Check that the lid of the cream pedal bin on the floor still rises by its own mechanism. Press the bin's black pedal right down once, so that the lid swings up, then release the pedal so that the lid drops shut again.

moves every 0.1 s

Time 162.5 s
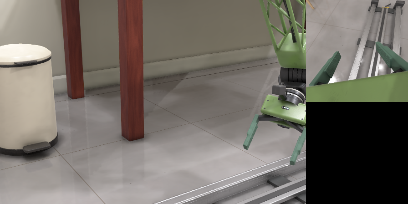C519 R577612478455565439415489551104e566465489

hold
B502500498
B507500494
B513500489
B520500483
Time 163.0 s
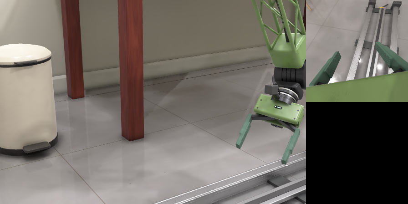C519 R570612480454565440416489553104e562465490

B528501478
B534502473
B540502468
B545503463
B551505459
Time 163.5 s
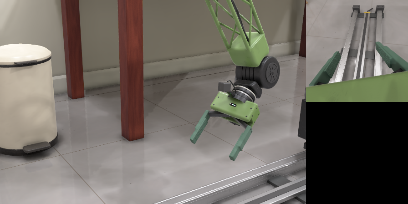C519 R539612486447565446423489563104e534465497

B555507456
B559510453
B562513450
B565516448
B566519447
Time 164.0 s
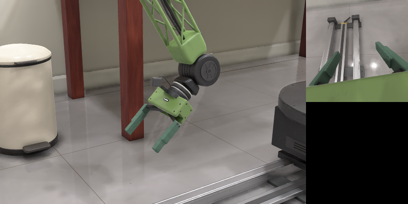C519 R494612499437565457436489576104e492465511

B567521446
B566524446
B564528446
B562530448
B558531449
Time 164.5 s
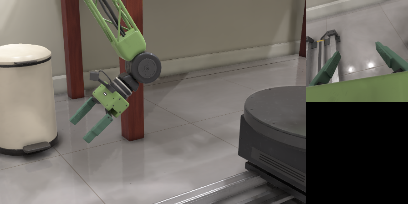C519 R451612515430565471453490588104e451465528

B554531451
B550531453
B545531457
B540530461
B534527465
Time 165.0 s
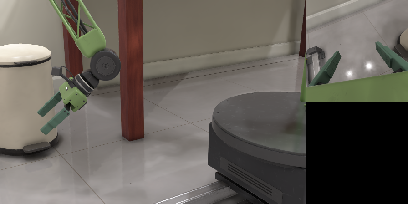C519 R423612530426565483469489594104e424465544

B529524469
B524521474
B519518479
B513513484
B508508490
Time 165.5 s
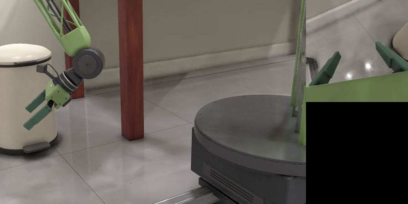C519 R412612538425565489477489597104e412465553

B504504495
hold
hold
R497508511504500498460
R494517522509500496460
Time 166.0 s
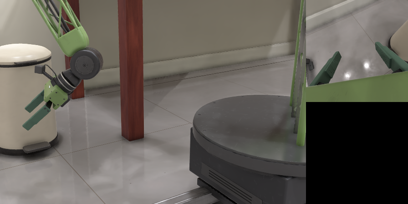C519 R410614542426567492477486596097e412465554

R492525532513500493460
R491530538516500491460
R491532540516500490460
R491531539515501490460
R492530538514501489460
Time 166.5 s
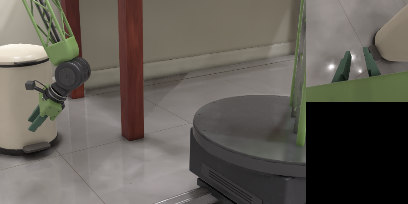C519 R404631562438577513473463589027e413470560

R492530536512500489466
R492529534510500489500
R494529532509501488500
R494528530507501488500
R494527527505500489500
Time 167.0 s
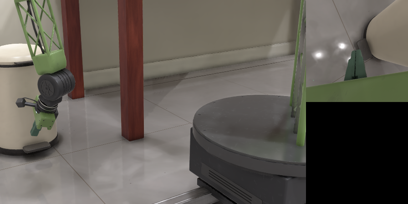C519 R400645579453585526465455582000e416477566

R496523523504500490500
R497519518502501492500
R497513513501501495500
R498508508501500496500
R499504504
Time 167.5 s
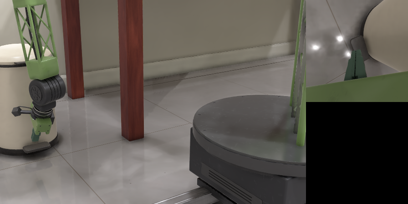C519 R398655588466589530459457581000e417483570

hold
hold
hold
R498507508
R495514516
R496520516
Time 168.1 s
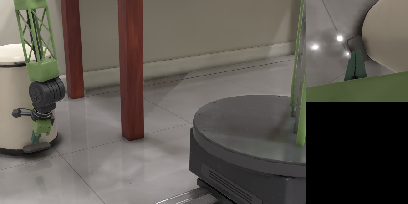C519 R397658592466589530459457581000e419486573

R496522512
R498521506
R499518501
R499520501
R499522501
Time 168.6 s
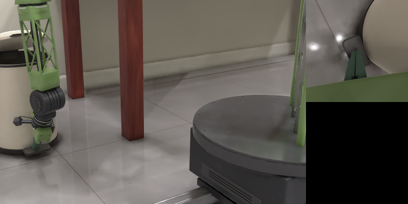C519 R396666594466589530459457580000e421495574

R499521501
R500520501
R500517501
R500516501
R500517500
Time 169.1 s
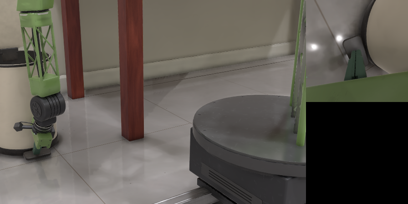C519 R396671595466589531459457580000e423499574

hold
hold
R500510501
R500502501
R500493500
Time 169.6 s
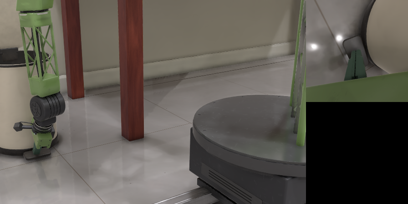C519 R396671595466589530459457580000e422499574

R500484500
R499478501
R500476500499500500540
R503476496500500500540
R506474492500500500540
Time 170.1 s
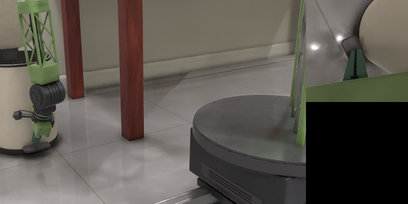C519 R397659594465589530459457581008e420487575

R511476486500500500540
R515476482500500500540
R518479478500500500540
R518481478500500500540
R517486479500500499540
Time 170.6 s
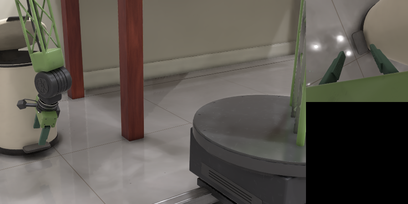C519 R405647584465589530459457580078e416475568

R514489482
R511493487
R508496491
R503498495
hold
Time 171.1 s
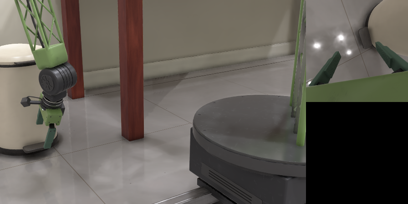C519 R410643578466589530459457581104e414472563

R500500500
hold
hold
hold
hold
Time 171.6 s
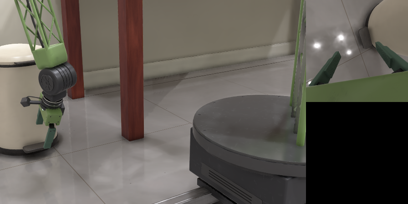C519 R411643578466589530459457581104e414472563

hold
hold
hold
hold
hold
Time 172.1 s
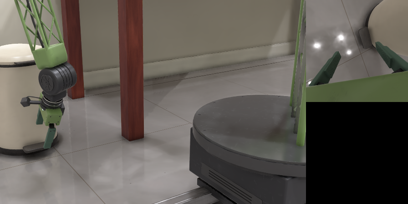C519 R410643578466589530459457581104e414472563

done
